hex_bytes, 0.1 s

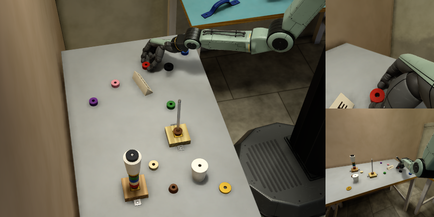R -57 1410 1425, -50 82 -28, -48 0 87, 20, tips 20 29 149, 20 85 150, 8 52 90, -14 48 80. Camera 2228, 1 77 64, 100 -1 0

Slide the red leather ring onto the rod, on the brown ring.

7FC7FF7FF800800800FEE8008008008077E8800800800800800800800
